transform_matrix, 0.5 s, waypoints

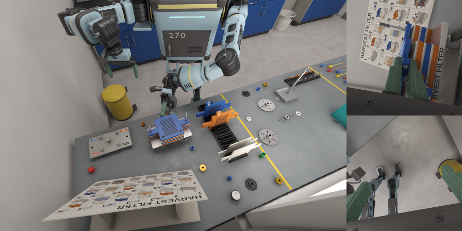R 419 -290 240, 0 0 -100, 0 -100 0, 110. L 549 -107 106, 99 -13 -7, -7 -2 -100, 9. Base. Camera 985 -10 726, -57 -6 -82, -5 100 -4
right matrix: 1.000 0.002 0.001 0.419 0.002 -1.000 0.003 -0.290 0.001 -0.003 -1.000 0.240; gripper: 0.110
left matrix: -0.127 -0.069 0.989 0.549 -0.991 -0.023 -0.129 -0.107 0.031 -0.997 -0.066 0.106; gripper: 0.009
base: 0.000 0.000 0.000

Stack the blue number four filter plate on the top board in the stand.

left matrix: -0.127 -0.068 0.990 0.546 -0.991 -0.022 -0.129 -0.108 0.030 -0.997 -0.065 0.106; gripper: 0.024
